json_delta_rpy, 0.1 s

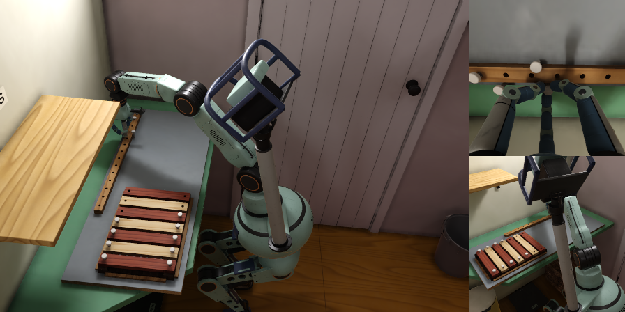R 529 -278 56, 0 0 -100, 58 82 0, 10, tips 0 -11 146, 13 7 147, -12 6 146. Base. Camera 182 1256 1262, -7 -76 -65, -100 3 6

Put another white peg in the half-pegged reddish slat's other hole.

{"arm": {"position": {"x": 0.0, "y": 0.0, "z": 4.9}, "grip": 0.00}}
